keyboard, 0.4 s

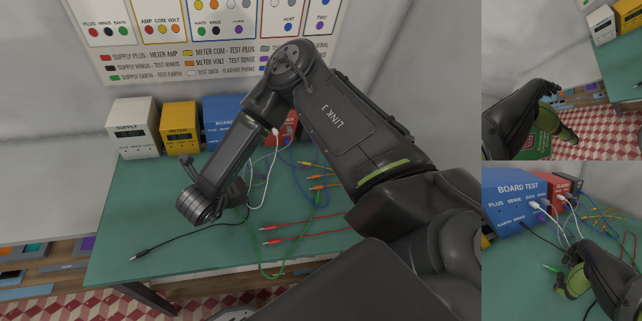R -42 555 356, -22 90 38, 86 0 51, 10, tips 17 29 106, 18 65 108, 6 44 74, -10 40 66, -22 39 60. L -436 317 35, 0 100 0, 49 0 -87, 96, tips 15 12 123, 21 -106 124, 4 -106 125, -13 -107 122, -28 -104 102. Base. Head -29 50. Camera 576, 0 76 65, 100 0 0

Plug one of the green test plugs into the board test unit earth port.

R> a4 f21 w7
